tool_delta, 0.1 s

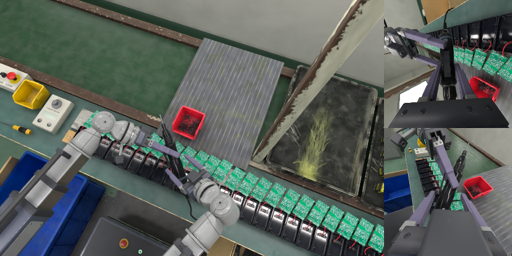R -67 821 210, -55 55 63, 77 3 64, 66. L -85 818 245, 81 53 -25, -46 84 30, 34. Camera 987, -3 92 38, 100 3 0

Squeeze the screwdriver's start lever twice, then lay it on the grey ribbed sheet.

R511502508499503515500 L501500500500500500466
